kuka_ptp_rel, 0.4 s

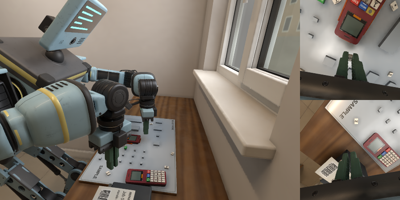R joints 134 59 -90 114 -82 96 -94, 477 -289 114, 0 0 -100, 52 86 0, 6. L joints 118 12 -80 85 82 -98 86, 538 14 55, 1 0 -100, -25 97 0, 9. Torso joints 281. Base. Camera 613 -682 460, -8 94 -34, 99 10 4

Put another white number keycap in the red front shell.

R: GRIP(7.8)
L: PTP_REL {A1 0.18, A2 1.63, A3 -1.03, A4 10.81, A5 1.99, A6 0.13, A7 -33.66}
L: GRIP(6.6)
